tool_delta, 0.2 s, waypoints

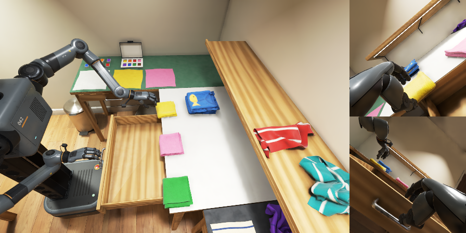R -427 955 464, 71 70 10, 70 -71 9, 44, tips 17 17 124, 26 77 125, 6 77 125, -15 77 121. L -117 848 799, 53 85 5, -84 53 -8, 49, tips 17 -13 124, 26 -79 125, 6 -79 125, -15 -79 121. Base. Camera 1721, 4 77 64, 100 -5 0

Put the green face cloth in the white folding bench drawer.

R490516485501501499501t500500500i500500500m500500500r500500500 L501499502502499499495t500499500i500501500m500501500r500501500 B500500500
